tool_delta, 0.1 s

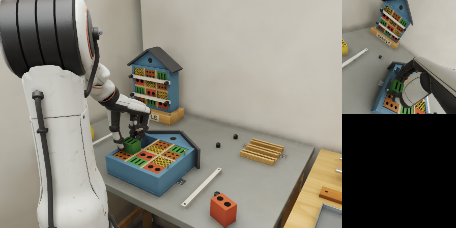R -149 463 868, 0 100 1, 62 -1 78, 35, tips 21 37 177, 34 92 178, 9 94 178, -14 61 80, -31 59 73. Base. Camera 1384, -1 39 92, 100 2 0

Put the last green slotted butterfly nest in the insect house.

R500500505500500500486t502517496i499491498m500493498r500500500l501499500 B500500500
